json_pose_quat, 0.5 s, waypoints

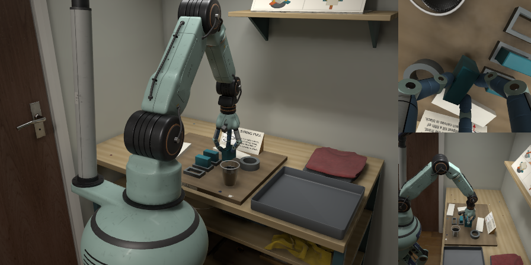R 465 71 906, 1 0 -100, 13 99 1, 31, tips 0 -25 146, 19 12 146, -19 12 146. Base. Camera -642 -587 1489, 75 54 -37, 58 -82 -2
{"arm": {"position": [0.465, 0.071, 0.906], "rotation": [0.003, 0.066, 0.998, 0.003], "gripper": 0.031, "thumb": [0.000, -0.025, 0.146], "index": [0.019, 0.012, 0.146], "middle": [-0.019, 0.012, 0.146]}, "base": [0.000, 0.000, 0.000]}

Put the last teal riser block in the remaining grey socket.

{"arm": {"position": [0.416, 0.109, 0.926], "rotation": [0.000, 0.387, 0.922, 0.002], "gripper": 0.016, "thumb": [0.000, -0.019, 0.144], "index": [0.018, 0.007, 0.145], "middle": [-0.018, 0.009, 0.145]}}
